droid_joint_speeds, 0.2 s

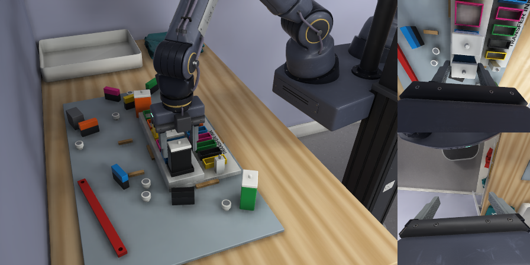R joints -57 19 -6 91 -10 86 53, 307 26 382, 0 0 -100, 0 100 0, 110. L joints 76 30 -42 87 33 55 44, -51 661 109, 0 0 -100, -16 -99 0, 60. Torso joints 563. Base. Camera -651 952 644, 70 -40 -59, -50 -87 0

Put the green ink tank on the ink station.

[0.00, 0.00, 0.00, 0.00, 0.00, 0.00, 0.00, 0.00, -0.03, -0.06, -0.03, -0.01, -0.04, 0.06, 0.03, 0.41, 0.000, 0.000, 0.000, 0.00]
